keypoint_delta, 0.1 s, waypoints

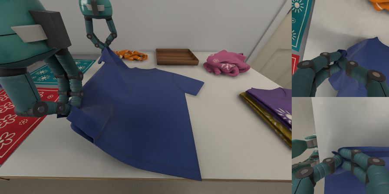R -141 134 126, -8 100 0, 0 0 100, 0, tips 0 -5 142, 12 8 144, -12 7 144. L -158 118 428, -9 98 16, 97 6 22, 0, tips 0 5 142, 12 -7 145, -12 -6 144. Base. Head 0 42. Camera 1049, 0 67 74, 100 0 0

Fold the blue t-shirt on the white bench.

R485525500500500500500500500t500518489i500483492m500485493 L466529505507501492509503488t500481489i500518491m500515492 B500500500 E499500
